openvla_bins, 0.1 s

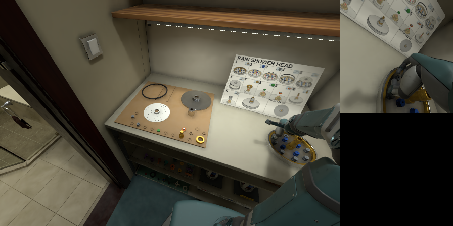R 528 109 666, 2 68 73, 67 -55 50, 9, tips 17 30 107, 18 64 108, 6 43 71. Base. Camera 581, 0 -70 -72

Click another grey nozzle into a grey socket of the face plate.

110 126 129 129 123 122 36 128 128 128 128 128 128 128 128 130 128 128 128
